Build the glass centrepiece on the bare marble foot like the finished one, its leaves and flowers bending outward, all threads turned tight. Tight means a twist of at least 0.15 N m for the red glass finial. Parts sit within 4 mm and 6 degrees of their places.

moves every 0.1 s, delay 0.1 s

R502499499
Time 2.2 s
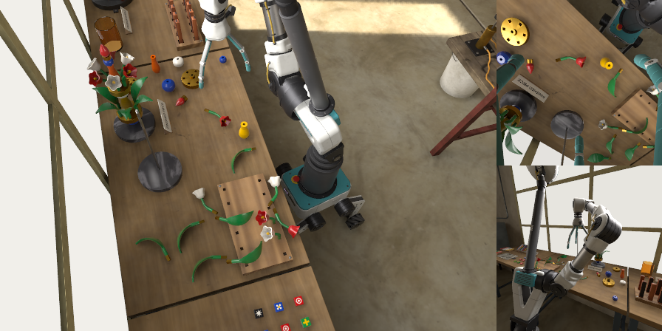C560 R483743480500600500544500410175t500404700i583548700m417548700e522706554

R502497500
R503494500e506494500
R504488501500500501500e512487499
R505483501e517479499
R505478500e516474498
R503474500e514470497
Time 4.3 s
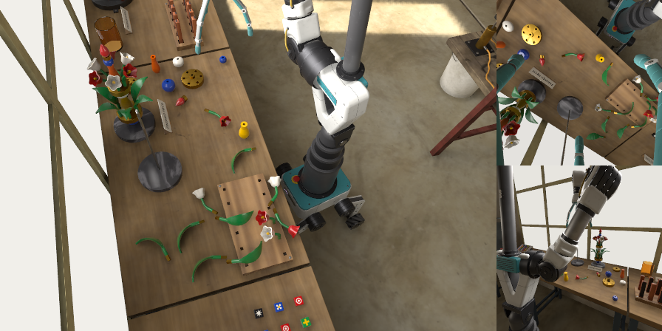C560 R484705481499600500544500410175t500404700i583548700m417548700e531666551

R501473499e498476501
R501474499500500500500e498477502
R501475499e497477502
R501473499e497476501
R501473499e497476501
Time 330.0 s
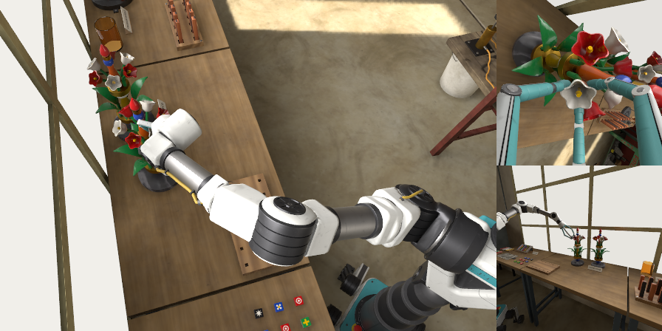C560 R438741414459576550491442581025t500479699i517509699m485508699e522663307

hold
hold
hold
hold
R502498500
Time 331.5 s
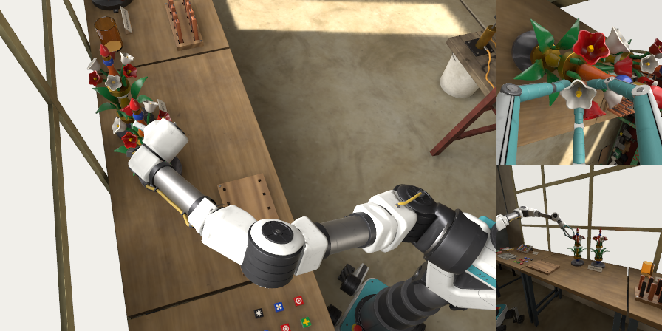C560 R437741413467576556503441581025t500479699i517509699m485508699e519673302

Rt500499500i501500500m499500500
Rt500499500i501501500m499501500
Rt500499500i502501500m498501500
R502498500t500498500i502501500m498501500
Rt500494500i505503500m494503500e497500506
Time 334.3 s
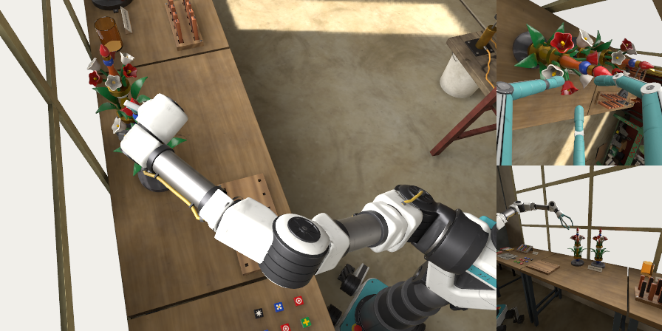C560 R440714407467576556502441581052t500468699i528516699m472516700e527661299

B466529519
B458536524
B453540526
B453539526
B457535524
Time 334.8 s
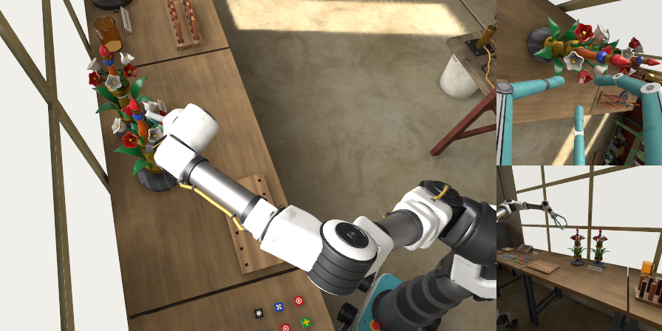C560 R457713398463576554496441581052t500468699i528516699m472516700e552660295

B464528521
B474520515
B486510508
B495500502
B496491500
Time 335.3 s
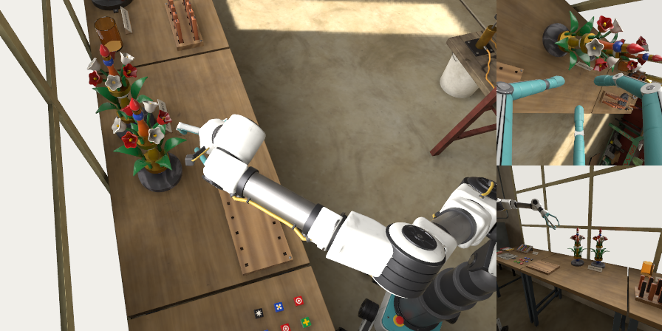C560 R473713391460576551491441580052t500468699i528516699m472516700e571661297

B492483500
B487474500
B482466500
B478458500
B475452500
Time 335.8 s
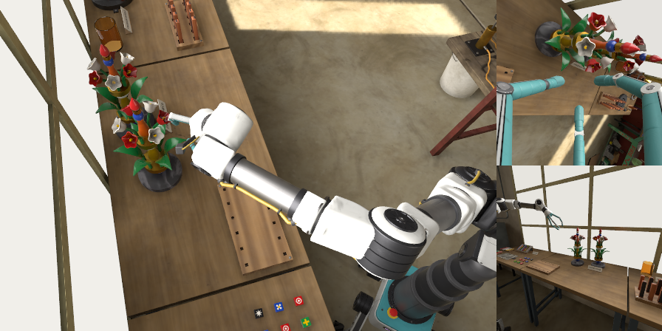C560 R466713400460576551491441580052t500468699i528516699m472516700e564661307

B472446500
B469441500
B468438501
B467436501
B467436500
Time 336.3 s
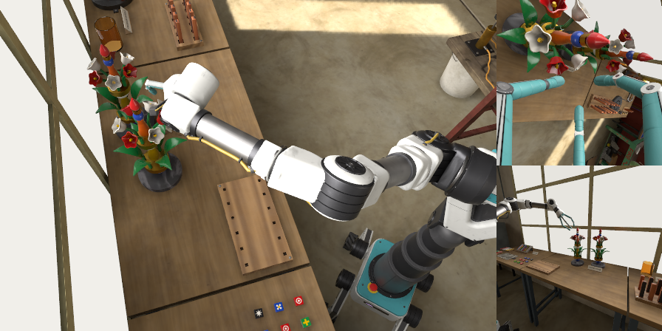C560 R448714427460576551491441580052t500468699i528516699m472516700e547661333

B467436500
B468438500
B469442500
B472446500
B475452500
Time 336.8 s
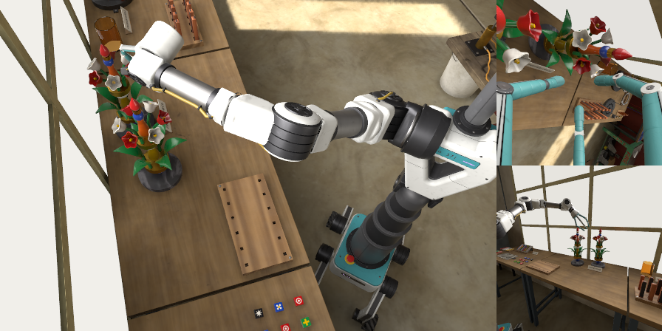C560 R427714458460576551491441580052t500468699i528516699m472516700e528661363

B478458500
B482465500
B487473500
B491482500
B495492500
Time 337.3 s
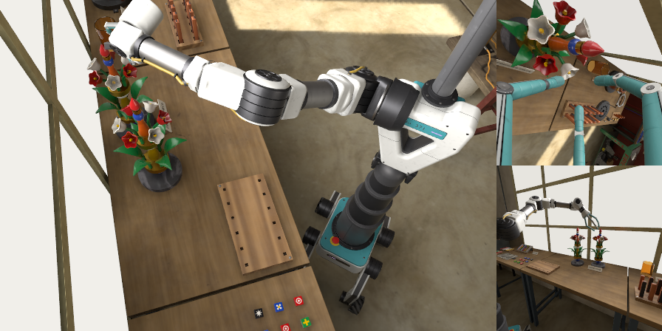C560 R415714477460576551491441580052t500468699i528516699m472516700e516660381

hold
hold
hold
hold
hold
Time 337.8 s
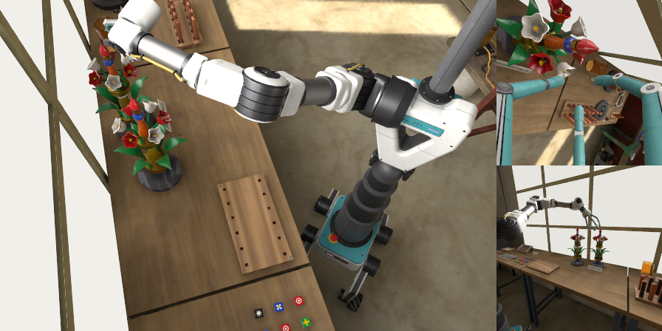C560 R415713478460576551491441580052t500468699i528516699m472516700e515660383

hold
hold
hold
hold
R505496489502491493500t500501500i499500500m501500500e498502501
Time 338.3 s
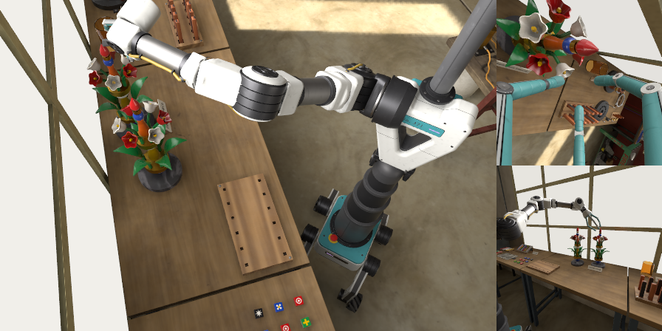C560 R414714479460576551491441580052t500468699i528516699m472516700e514661384

R507494478505482485500t500504500i496498500m505498500e501500499
R509491470507473479500e502499498
R509490468508469476500t500504500i496498500m504498500e502497500
R509489469507467476500t500503499i496498499m504497499e500497502
R508490471506466476500t500508498i491494497m510494497e499497505
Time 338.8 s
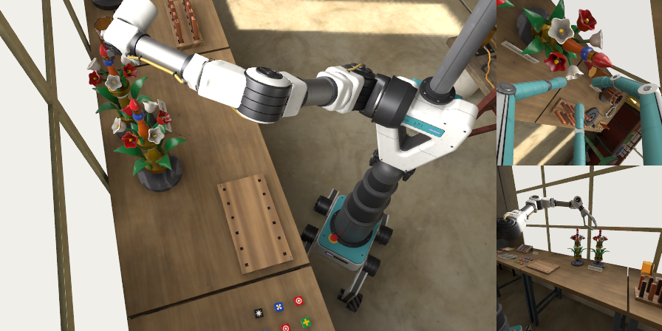C560 R416712470464581547459441570043t500472699i524514699m477514700e516659382

R508490472506465477500t500501500i498499500m502498500
R508491473505464478500t500504500i494496499m506497499e498495508
R508491473505464479500t500496502i505503502m494503502e498494509
R508491474504463479500m495503501e495499509
R507491474504463480500t500497501
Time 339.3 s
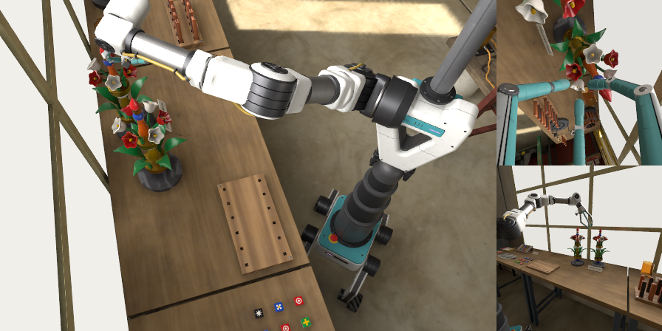C560 R419709457470588537415458531029t500477699i518510698m483510698e518656383

R507492475503462481500e493498511
R507492476502462482500e493497512
R507492477501462482500e493496515
R507493477501461483500e493497514
R506494478500461484500e492499514
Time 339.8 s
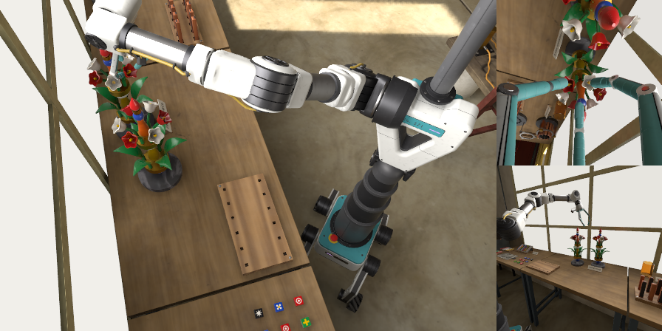C560 R422707445478594527404484477040t500474700i523513699m477513699e518654385

R507494478500460486500e492498514
R506494478499460486500
R506495479498460487500e491500515
R506495480498460488500
R506497480497460489500
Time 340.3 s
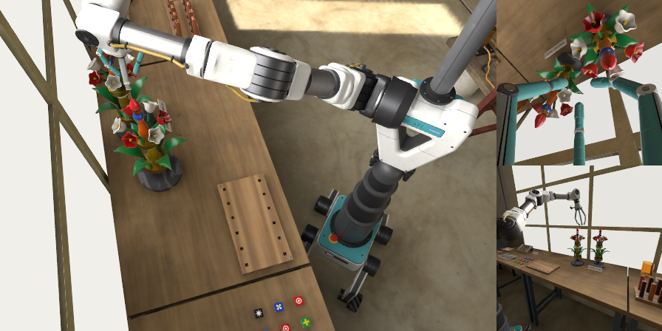C560 R424705435487598517431503427040t500474700i523513699m477513699e518652390

R506498480496459490500
R506500482495459491500
R506502485495459491500
R504506487494461492500e489501522
R504509490494464494500e489501520
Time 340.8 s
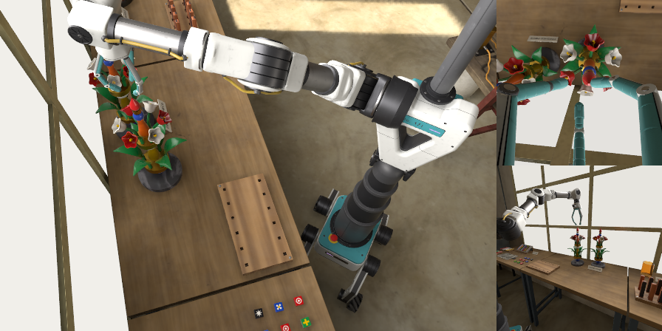C560 R427705426495600506485505401040t500474700i523513699m477513699e516650395

R503507494496475496500e491502516
hold
hold
hold
hold
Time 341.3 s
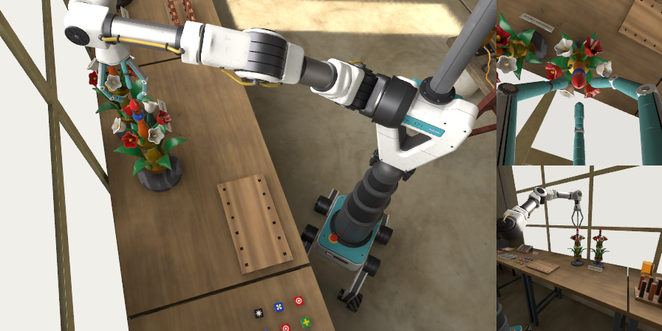C560 R427708423501600500519500402040t500474700i523513699m477513699e515649399

R503507501499482501500e493508499
R502516501499463501500
R502524501500448501500
R502525500500445501500
R503522501500450500500e497502503
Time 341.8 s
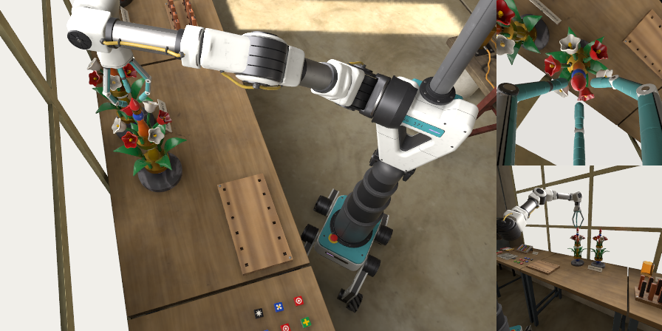C560 R427712423500600500550500413040t500474700i523513699m477513699e515650397

R503518501500457500500e496500506
R502511501500472500500e496501506
Rt500503500i498499500m502499500e495503505
Rt500509500i493496500m507496500
Rt500502499i498499499m502499499
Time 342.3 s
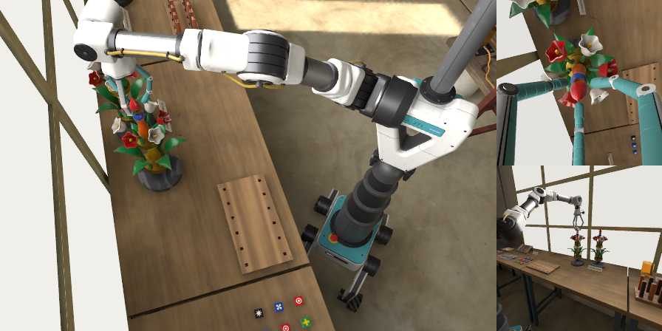C560 R427720423500600499588500453039t500474700i523513699m478513699e516649397

R502499501500500501500t500507498i491495498m509495498
Rt500501500i498499500m503498500
Rt500499501
Rt500501500i498499500m502499500
Rt500508497i490494496m510494496
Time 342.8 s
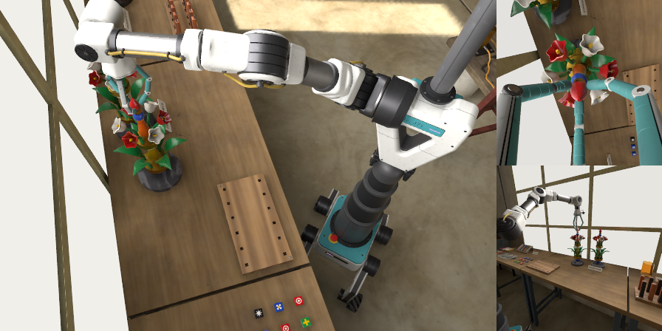C560 R427720423499600500588500453026t500479700i517510699m484509699e516648397

hold
Rt500506498i492495497m508495497
Rt500507498i490494497m510495497
Rt500508498i488493496m512493496
hold
Rt500509497i487493495m513493495
hold
Ri486492495m514493495
Rt500509497m514492495
R503499501t500510497
Ri485492495m515492494
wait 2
R502499501500508500500t500513496i482490493m518490493
R502500501500518500500
R502500501500536500500
R503500501500551500500e490514495
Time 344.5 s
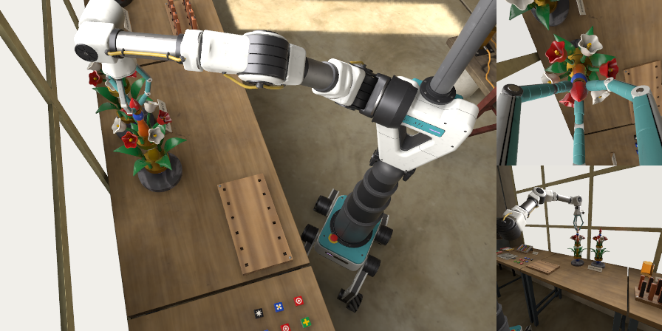C560 R427720423499600499585500447022t500482698i515509698m485508698e516649397

R503500501500562499500
R503500501500567499500e489516496
R503500501499568499500
R503500501499568500500
R503499501499568500500e490516496
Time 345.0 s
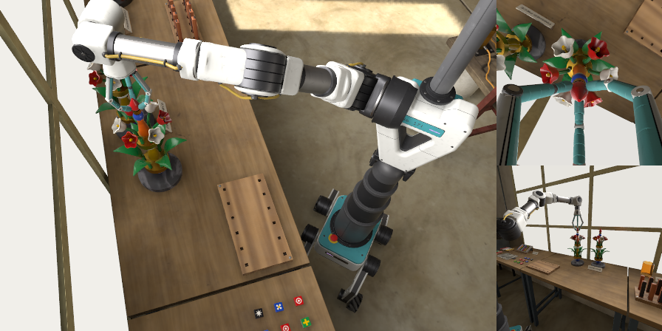C560 R427720423500600500516500401022t500482698i515509698m485508698e514654393

R503499501500568500500
R503499500500568499500e490515498
R503500500500568499500
R503499500499568500500
R503499501499568500500e490514500
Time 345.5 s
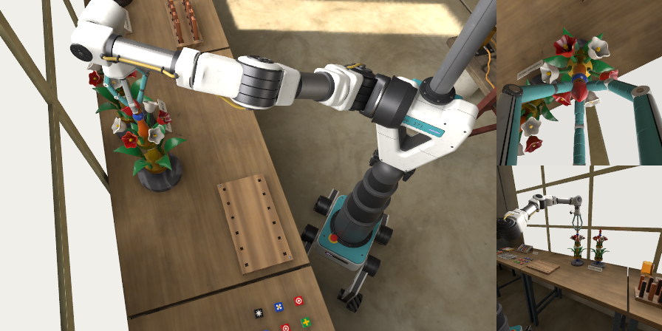C560 R427720423499600500426500433022t500483698i515509698m485509698e512659389

R503499500499568500500
R502499500499568500500e491512502
R502499500500568500500
R502499500500568500500e491511502
R502499500499568500500
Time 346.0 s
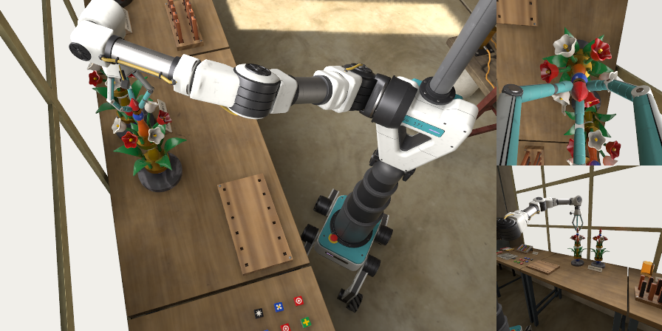C560 R427720423499600500401499517022t500483698i515509698m485509698e510663387

R502499501499568500500i481491493m519490493
R502499501499567500500e491511504
R502499500500567500500
R502499500499568500500
R502499501499568500500e492510504
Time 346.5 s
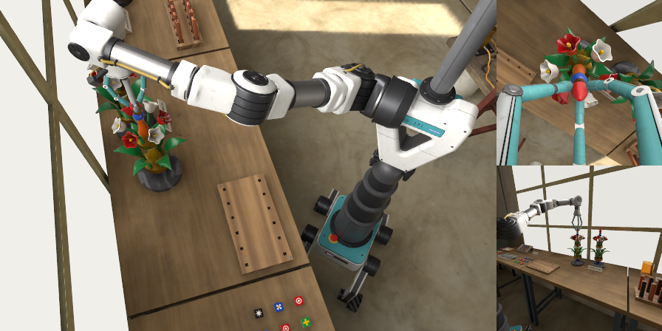C560 R427720423499600500469500595022t500483698i515509698m486509698e509667386

R502499501499568500500
R502499501500568500500e493508504
R502499501500568500500
R502499501500568500500
R502499501499568500500e493508505
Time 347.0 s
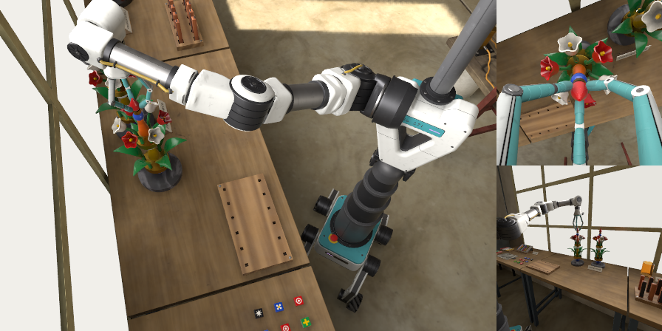C560 R427720423500600500563500577022t500483698i515509698m486509698e507670385

R502499501499564500500
R502499501499546500500
hold
R502499501500508500500
hold
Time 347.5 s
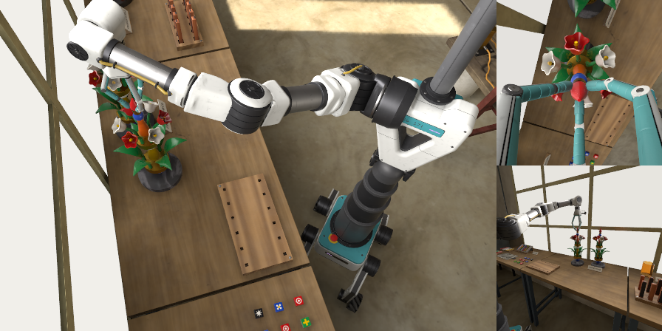C560 R427720423499600499600501510022t500483698i515509698m486509698e506672385

hold
Rt500509498i485493495m514493495
Rt500503499i495498498m505498498
Rt500499500i501500500m499500500
R502499501500496500500t500499500i501501500m499501500
R503499501500478500500t500498500i502501500m499501500e498499505
R503499501500457500500t500498500i502501500m499501500
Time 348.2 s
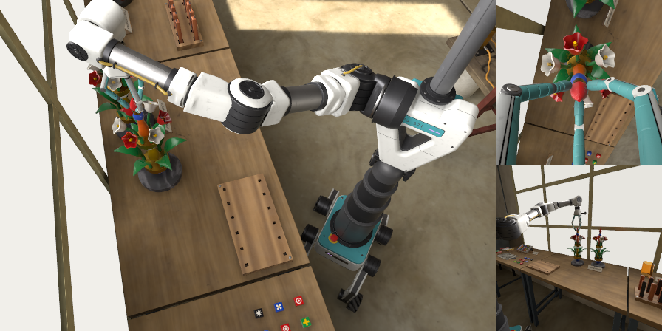C560 R427720423500600500599500511026t500481698i517510698m483510699e506672385

R502499500500440501500t500496500i503502500m497502500
R502498500501434501500e499496505
R502498500501432501500i502501500m497502500
R503498500501432500500t500498501i503501501m497501501
R503498500500432500500t500498501m498501501e499495507
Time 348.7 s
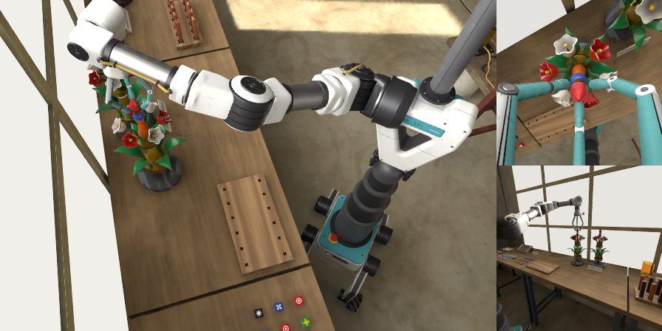C560 R427720423499600500556500583034t500476698i520512698m480512699e507670385

R502499500500432500500m498501501
R502498500500432500500t500499500e499492509
R502499501500432501500
R502498501500432501500i501500500
R502499501500432501500e498495508
